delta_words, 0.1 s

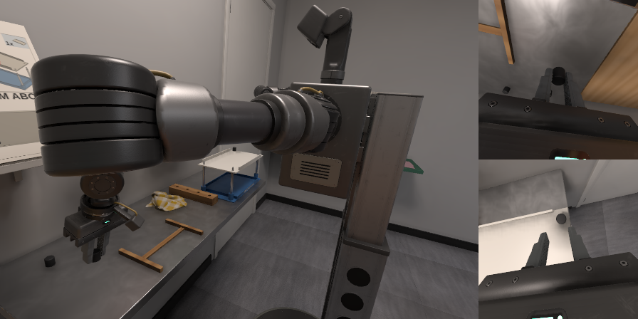R 21 263 1331, -38 91 17, 40 0 91, 34. L -303 374 453, -24 96 11, -43 -1 -90, 21. Base. Camera 487, 2 28 96, 100 -7 0

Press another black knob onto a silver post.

R right 4 up 6 near 8 tipaway 0 L right 26 up 28 away 45 cw 8 tipright 1 close 7 B500500500
